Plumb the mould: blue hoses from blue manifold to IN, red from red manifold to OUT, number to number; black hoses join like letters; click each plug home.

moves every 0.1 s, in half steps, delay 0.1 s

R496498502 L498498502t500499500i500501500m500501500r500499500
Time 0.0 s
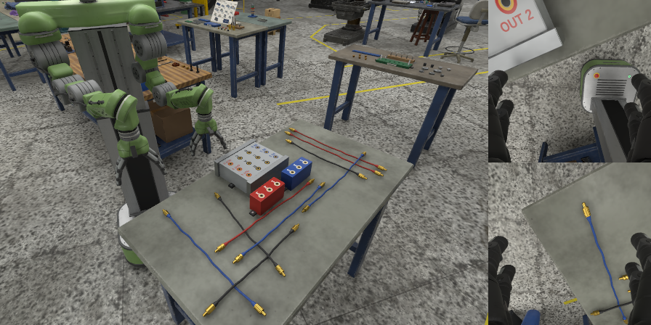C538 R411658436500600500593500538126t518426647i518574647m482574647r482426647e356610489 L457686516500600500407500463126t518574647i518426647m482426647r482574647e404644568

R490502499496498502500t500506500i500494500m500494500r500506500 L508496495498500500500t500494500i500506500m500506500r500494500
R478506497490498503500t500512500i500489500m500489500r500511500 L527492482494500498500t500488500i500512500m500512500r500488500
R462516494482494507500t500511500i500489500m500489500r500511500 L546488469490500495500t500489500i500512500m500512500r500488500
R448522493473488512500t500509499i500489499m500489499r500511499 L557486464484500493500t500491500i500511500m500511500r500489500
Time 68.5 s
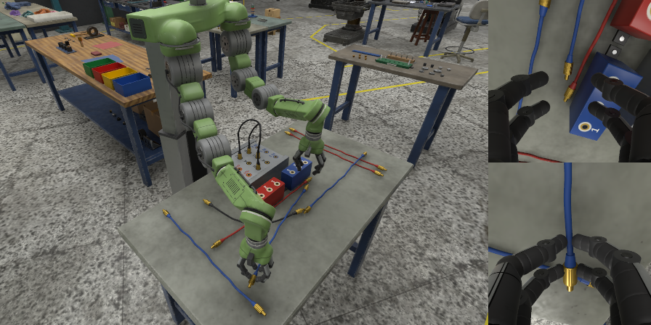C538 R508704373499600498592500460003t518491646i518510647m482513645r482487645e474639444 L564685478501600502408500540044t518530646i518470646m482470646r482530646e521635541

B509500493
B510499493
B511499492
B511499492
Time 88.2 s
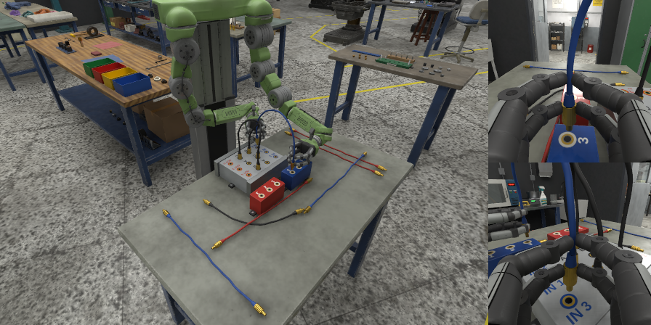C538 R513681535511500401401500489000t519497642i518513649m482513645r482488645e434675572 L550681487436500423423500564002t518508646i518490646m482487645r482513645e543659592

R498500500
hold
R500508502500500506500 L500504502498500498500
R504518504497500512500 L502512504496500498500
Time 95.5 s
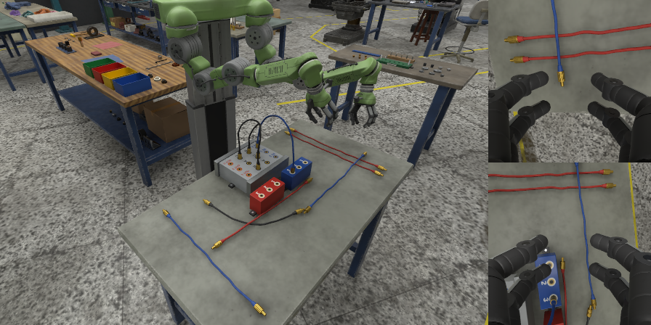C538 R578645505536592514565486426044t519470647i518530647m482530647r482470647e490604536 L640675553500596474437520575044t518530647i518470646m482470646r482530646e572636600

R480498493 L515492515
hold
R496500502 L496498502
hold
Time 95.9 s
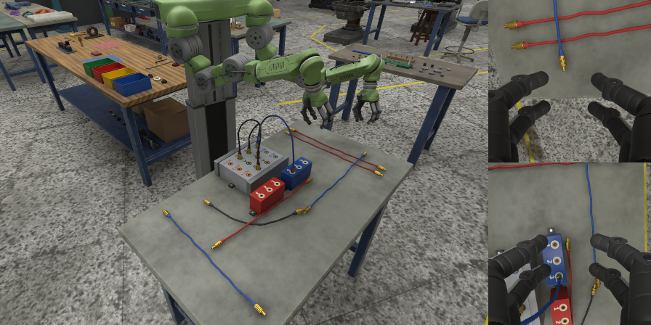C538 R573645502527596511566490425044t519470647i518530647m482530647r482470647e491601536 L644673557502597476439521577044t518530647i518470646m482470646r482530646e574634601

Re517544489 Le504510498
Re517544489
Re517544489
Re517544489
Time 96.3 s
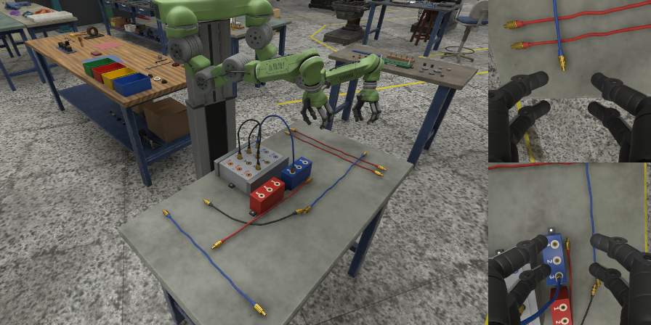C538 R573645502527596511566490426044t519470647i518530647m482530647r482470647e491601536 L644673557502597476439521577044t518530647i518470646m482470646r482530646e575636601

Re517544489
hold
R494500502 L494496500
L494496500
R494498502
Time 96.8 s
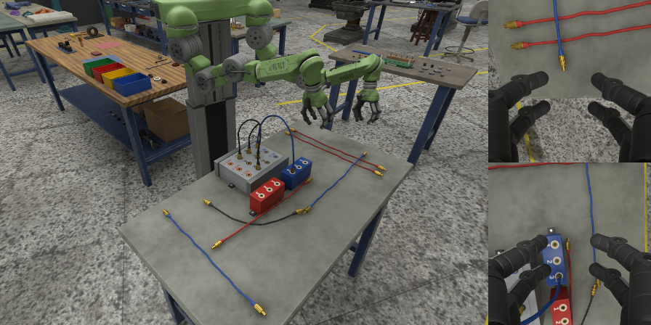C538 R572645502527596511566490426044t519470647i518530647m482530647r482470647e491601536 L644673557502597476439521577044t518530647i518470646m482470646r482530646e575636601

hold
Re517544489
hold
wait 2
B505496502
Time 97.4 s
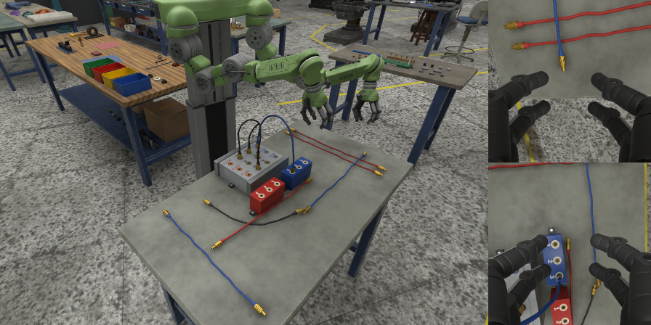C538 R572645502527596511566490426044t519470647i518530647m482530647r482470647e490601536 L644673557502597476439521577044t518530647i518470646m482470646r482530646e575636601

B513490505
B524482509
B533475512
B541469515
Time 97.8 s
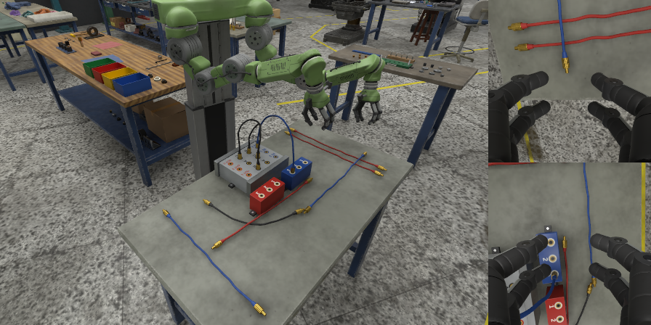C538 R574644498527596510567489427044t519470647i518530647m482530647r482470647e491601530 L645672553503597475438521576044t518530647i518470646m482470646r482530646e575636596

B545466517
B549463518
B550463519
B548464519
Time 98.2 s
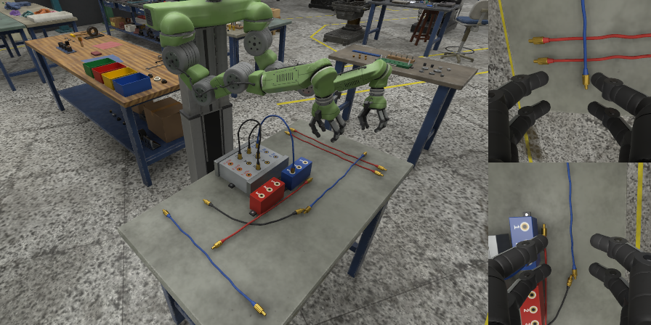C538 R578645477526596513571490430044t519470647i518530647m482530647r482470647e494601508 L646673536504597476434521573044t518530647i518470646m482470646r482530646e574636578

B544467517
B538471514
B531477512
B522484508
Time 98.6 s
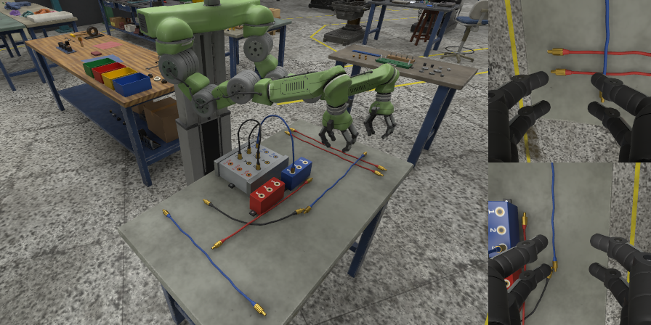C538 R583645461526596514574490434044t519470647i518530647m482530647r482470647e498601487 L649673523505597476431520569044t518530647i518470646m482470646r482530646e574636561

B512491505
hold
hold
hold
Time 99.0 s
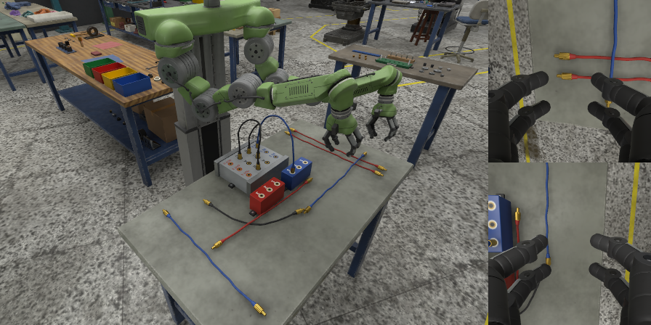C538 R585645458526596514575490435044t519470647i518530647m482530647r482470647e499601481 L649673520505597476430521569044t518530647i518470646m482470646r482530646e575636556

hold
hold
hold
hold
